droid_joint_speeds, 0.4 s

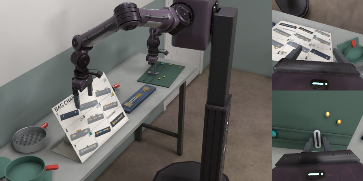R joints 20 51 -46 69 -57 -26 74, 402 -397 28, 0 0 -100, -16 99 0, 34. L joints -44 119 12 97 -53 17 117, 434 462 288, 0 0 -100, 0 100 0, 110. Torso joints 915. Base. Camera -409 1855 1259, 33 -80 -50, -93 -38 -2

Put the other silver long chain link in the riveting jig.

[0.00, 0.00, 0.00, 0.01, 0.00, 0.00, 0.01, 1.00, 0.00, 0.00, 0.00, 0.00, 0.00, 0.00, 0.00, 0.00, 0.000, 0.000, 0.000, 0.000]
